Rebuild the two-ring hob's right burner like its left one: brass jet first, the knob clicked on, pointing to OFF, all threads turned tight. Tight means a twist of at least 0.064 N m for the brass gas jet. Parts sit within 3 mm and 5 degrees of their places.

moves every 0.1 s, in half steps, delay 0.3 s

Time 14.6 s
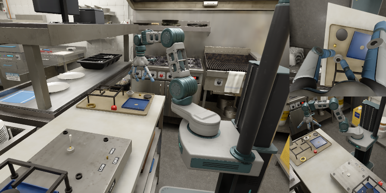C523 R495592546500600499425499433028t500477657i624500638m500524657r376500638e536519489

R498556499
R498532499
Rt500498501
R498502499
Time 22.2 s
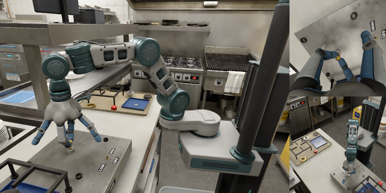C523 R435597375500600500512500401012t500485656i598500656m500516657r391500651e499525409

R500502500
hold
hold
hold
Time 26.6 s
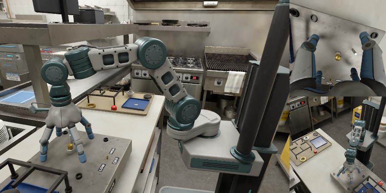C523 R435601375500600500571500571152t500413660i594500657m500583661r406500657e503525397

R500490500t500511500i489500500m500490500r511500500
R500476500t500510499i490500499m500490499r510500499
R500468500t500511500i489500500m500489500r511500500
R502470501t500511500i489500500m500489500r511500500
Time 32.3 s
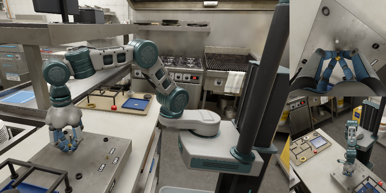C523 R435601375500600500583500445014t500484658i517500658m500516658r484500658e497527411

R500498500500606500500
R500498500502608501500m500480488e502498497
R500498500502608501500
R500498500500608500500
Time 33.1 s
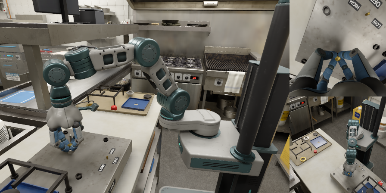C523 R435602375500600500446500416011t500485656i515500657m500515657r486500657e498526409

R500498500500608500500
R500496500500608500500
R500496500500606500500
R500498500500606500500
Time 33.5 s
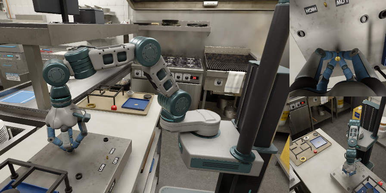C523 R435602375500600500403500478011t500485656i515500657m500515657r486500657e499525407

R500496500500608500500
R500496500502608501500
R500496500502608501500
R500496500500608500500
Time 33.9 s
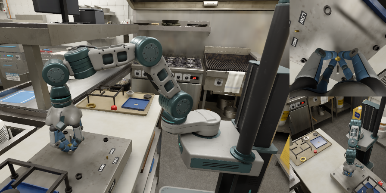C523 R435602375500600500410500544011t500485656i515500657m500515657r485500657e500524404

R500496500499606502500
R500496500500606500500
R500496500500608500500
R500496500500604500500
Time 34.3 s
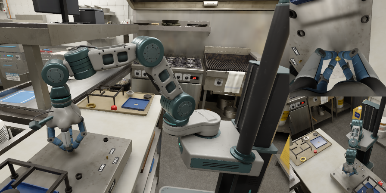C523 R435602375500600500467500594011t500485656i515500657m500515657r485500657e501524402

R500496500502590501500
R500496500502570501500
R500496500500540500500
hold
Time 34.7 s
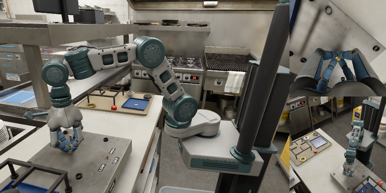C523 R435602375500600500550500586011t500485656i515500657m500515657r485500657e502524399

R500496500500502500500
hold
hold
R500496500500496500500t500506497i490500495m500490495r511500494
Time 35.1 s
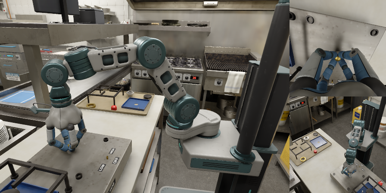C523 R435602375501600500576500565011t500485656i515500657m500515657r485500657e502525398

R500496500500488500500t500499500i499500500m500500501r499500500
R500496500499468502500t500498500i502500500m500502500r498500500
R500498500499444502500t500496500i504500500m500504500r496500500
R500500500500420500500
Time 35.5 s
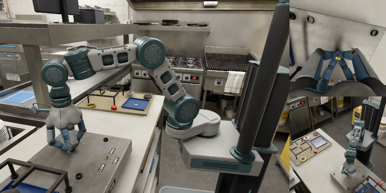C523 R435602375501600500575499567012t500485656i515500657m500515657r485500657e502525398

R502500501501402498500
R500500503500394500500t500500499
R502500501500392500500t500499501i501500500m500502500r498500500
R500500500500392500500i502500500r498500500
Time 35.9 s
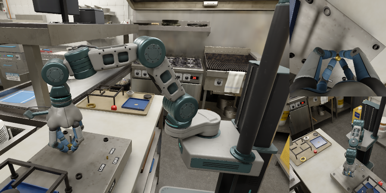C523 R435601375500600500538500593019t500481656i519500657m500519658r481500658e502524399

R500500500500390500500t500498501r498500500
R500500500498390499500
R502500501498392499500t500499500
R500500500500392500500
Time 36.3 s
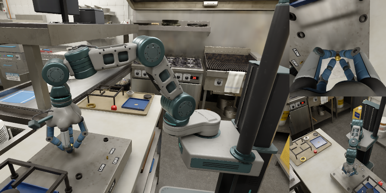C523 R435601375500600500461500592022t500480657i520500657m500521658r480500658e501524402

R500500500500392500500
R500500500500392500500
R499500502500392500500
R500500500500392500500
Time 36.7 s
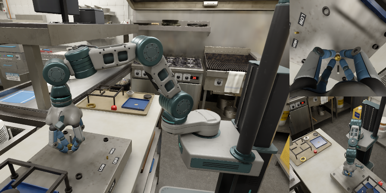C523 R435601375500600500407500537023t500479657i521500657m500521658r479500658e500524404

R500500500500392500500
R500500500500390500500
R500500500500390500500
R500500500500392500500
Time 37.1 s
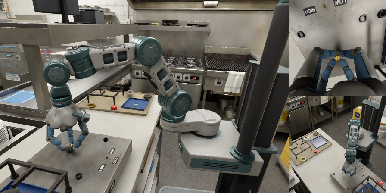C523 R435601375500600500408500461023t500479657i521500657m500521658r479500658e499525407

R500500500500392500500
R500500500500392500500
R500498500500392500500
R500498500500392500500
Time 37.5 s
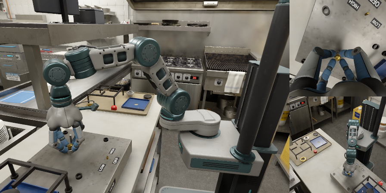C523 R435601375500600500463500407023t500479657i521500657m500521658r479500658e498525409

R502500501500392500500
R502500501500390500500
R500500500500390500500
R500500500500392500500
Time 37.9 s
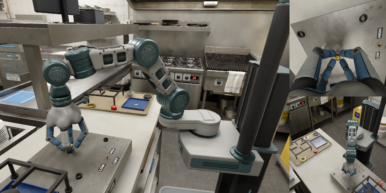C523 R435601375500600500539500408023t500479657i521500657m500521658r479500658e497526410

R500500500500396500500
R499500502500410500500
R500500500500428500500
R500500500500458500500
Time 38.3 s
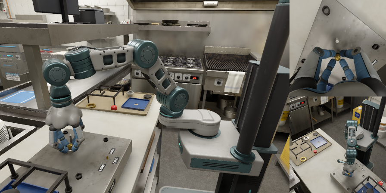C523 R435601375500600500593500463023t500479657i521500657m500521658r479500658e497528412

hold
hold
hold
R500498500500504500500t500504501i496500501m500495500r505500500
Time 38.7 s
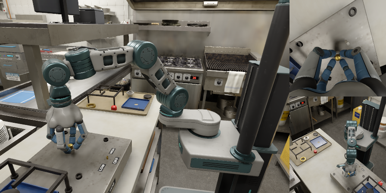C523 R435601375500600500600500505023t500479657i521500657m500521658r479500658e496528412

R500498500500508500500
R500500500499514502500t500505500i496500500m500494500r505500500
R500500500500520500500t500506500i494500500m500494500r505500500
R500500500500538500500t500506500i494500500m500499500r505500500
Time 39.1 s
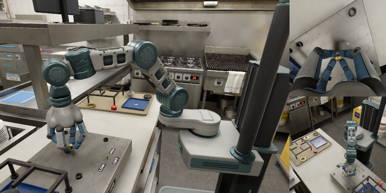C523 R435601375500600500600500503020t500480658i520500657m500519658r480500658e496528412

R500500500500558500500t500502499i499500499m500498499r502500499
R500500500500580500500t500506496i492500495m500489494r509500495
R500502500500596500500t500511493i484500490m500481490r517500490
R500500500500604500500t500515491i478500487m500476486r522500487
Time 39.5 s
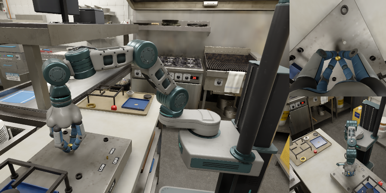C523 R435601375500600500599500487014t500484659i517500658m500517659r484500658e496528412

R500498500500608500500t500514492i479500488m500478487
R500498500500608500500r520500488
R500496500500608500500
R500496500500606500500
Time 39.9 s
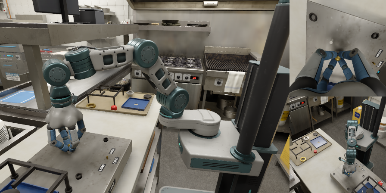C523 R435602375500600500571500430011t500485657i516500657m500515658r485500657e497527411

R500496500500606500500
R500496500502608501500
R500496500500608500500
R500496500500608500500
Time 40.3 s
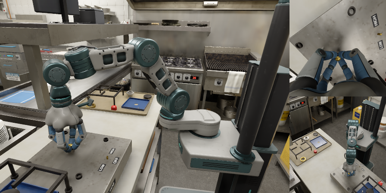C523 R435602375500600500502500400011t500485657i515500657m500515657r486500657e498526410

R500496500500606500500
R500496500500606500500
R500496500500608500500
R500496500500608500500
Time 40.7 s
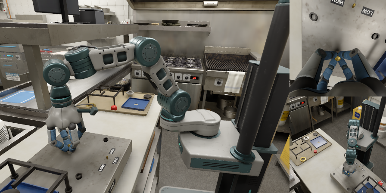C523 R435602375500600500424500435011t500485657i515500657m500515657r486500657e499525408

R500496500500608500500
R500496500500608500500
R500496500500606500500
R500496500500606500500
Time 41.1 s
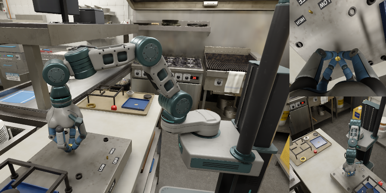C523 R435602375500600500400500506011t500485657i515500657m500515657r486500657e500524405

R500496500500608500500
R500496500500608500500
R500496500502608501500
R500496500502606501500
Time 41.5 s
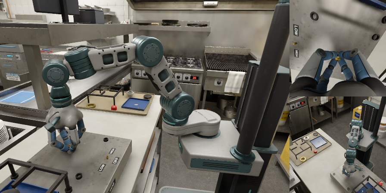C523 R435602375500600500433500574011t500485657i515500657m500515657r486500657e500524403

R500496500500606500500
R500496500500608500500
R500496500500606500500
R500496500502590501500
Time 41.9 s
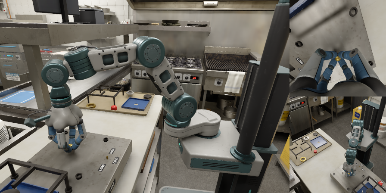C523 R435602375500600500495500600011t500485657i515500657m500515657r485500657e502524400

R500496500502570501500
R500496500500540500500
R500496500499514502500
hold
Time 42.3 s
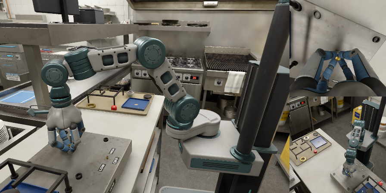C523 R435602375501600500563500578011t500485657i515500657m500515657r486500657e502525398

hold
hold
hold
R500496500500496500500t500507497i490500495m500489495r510500495
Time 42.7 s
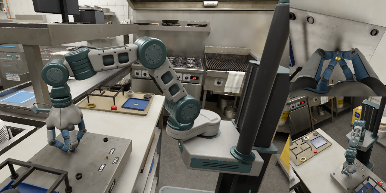C523 R435602375500600500576500565011t500485657i515500657m500515657r486500657e503524397

R500496500500488500500t500501500i501500500m500499500r499500500
R500496500500468500500t500498500i502500500m500502500r498500500
R500496500500446500500t500496500i504500500m500504500r496500500
R500498500500420500500t500496499i504500499m500504499r496500499
R502500501500402500500
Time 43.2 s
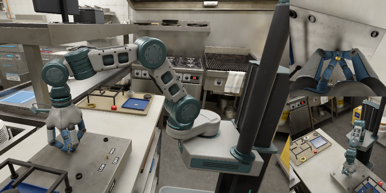C523 R435602375500600500571500570013t500484658i517500657m500516658r484500658e503524398

R500502503500394500500i501500500r498500500e493500520
R502500501500392500500t500499500i501500500
R500500503501390498500t500499501m500501500r499500501
R500500500501390498500
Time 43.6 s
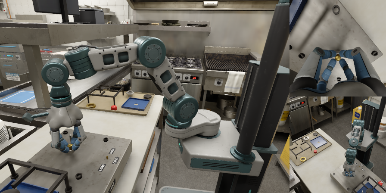C523 R435601375500600500519500598021t500480657i520500657m500520658r480500657e502524399

R500500500498392499500t500499500r499500500
R500500500498392499500t500499500i501500501
R500500500500392500500
R500500500500392500500
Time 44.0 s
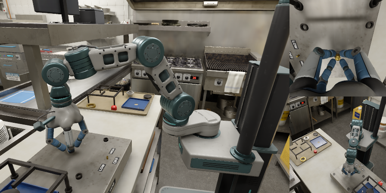C523 R435601375500600501444499583023t500479658i521500657m500521657r479500658e501524402

R500500500500392500500
R499500502500390500500
R500500500500390500500
R500500500501392498500
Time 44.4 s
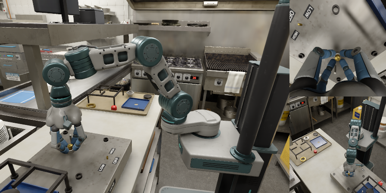C523 R435601375500600500402500519024t500479657i522500658m500521658r479500657e500525405

R502498501501392498500
R500500500500392500500
R500500500498392499500
R500500500500392500500
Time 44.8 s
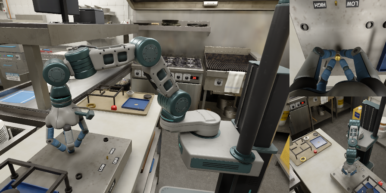C523 R435601375500600500417500444024t500478657i522500658m500521658r478500657e499525407

R500500500500392500500
R500498500500390500500
R499500502500390500500
R500500500500392500500
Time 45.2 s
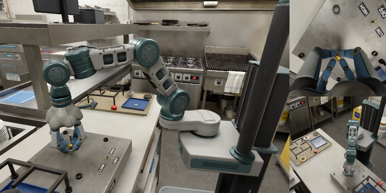C523 R435601375500600500482500402024t500478657i522500658m500521658r478500657e498526409

R500500500500392500500
R500500500500392500500
R500500500500392500500
R500500500500394500500
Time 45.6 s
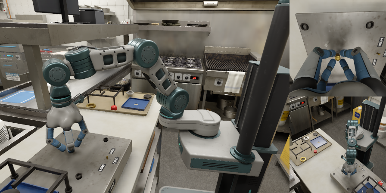C523 R435601375500600500549500413024t500478657i522500658m500521658r478500657e497527411

R500500500500408500500
R502500501500430500500
R500498500500460500500
R500498500
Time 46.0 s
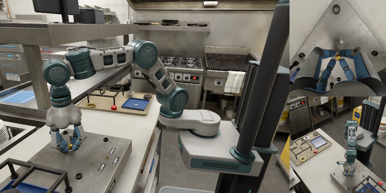C523 R435601375500600500596500472024t500478657i522500658m500521658r478500657e497528412

hold
hold
R500500500500504500500t500505500i494500500m500495500r505500500
R500500500500508500500
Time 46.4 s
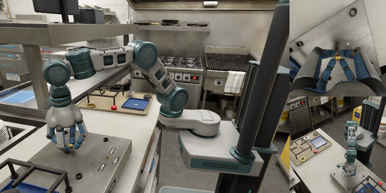C523 R435601375500600500600500505024t500478657i522500658m500521658r478500657e496529412

R500500500500514500500t500505500i494500500m500495500
R502500501500520500500t500505500i494500500m500495500r505500500
R500500500500536500500t500505500i499500499m500499500r505500500
R500500500500556500500t500501499i497500498m500498499r502500499
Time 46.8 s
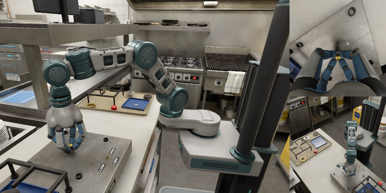C523 R435601375500600500600500501016t500483658i518500658m500518658r482500657e496529412

R500500500500580500500t500506496i489500494m500490494r509500495
R502500501500598500500t500511493i481500490m500481490r516500490
R500500500500606500500t500514492i477500487m500478487r521500487
R500498500500606500500m500479488r520500488
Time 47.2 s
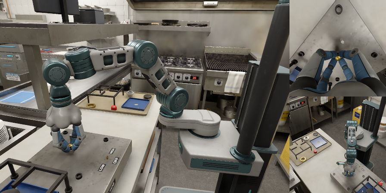C523 R435601375500600500595500469014t500484658i517500658m500517658r484500658e497528412

R500498500500606500500i479500488
R500498500500608500500
R500498500500608500500
R500498500500608500500
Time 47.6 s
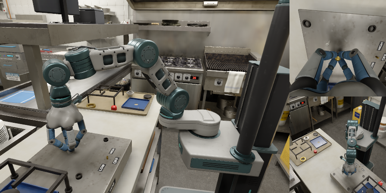C523 R435602375500600500549500413011t500485657i515500657m500515657r485500657e497527411

R500498500502608501500
R500498500502608501500
R500498500500606500500
R500498500500606500500
